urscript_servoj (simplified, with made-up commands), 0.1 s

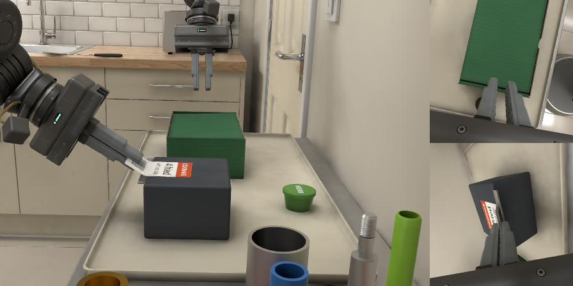R joints 96 42 -124 127 -28 -65 49, 574 -222 944, 83 11 -55, -54 -7 -84, 0. L joints 111 28 -124 88 -41 25 -103, 615 160 988, 8 -40 -91, -99 -15 -3, 13. Torso joints 728. Base. Camera 754 -841 1147, -11 96 -27, 99 12 3
right: servoj([1.6842, 0.7281, -2.1645, 2.2189, -0.4918, -1.1373, 0.8509])
right: rq_move(254)
left: servoj([1.9358, 0.4813, -2.1621, 1.5427, -0.7225, 0.4378, -1.7956])
left: rq_move(225)
set_torso([0.728])
set_base([0.000, 0.000, 0.0000])

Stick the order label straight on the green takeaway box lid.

right: servoj([1.6838, 0.7276, -2.1637, 2.2169, -0.4903, -1.1378, 0.8486])
right: rq_move(253)
left: servoj([1.9354, 0.4804, -2.1623, 1.5411, -0.7225, 0.4384, -1.7960])
set_base([0.000, 0.000, -0.0003])
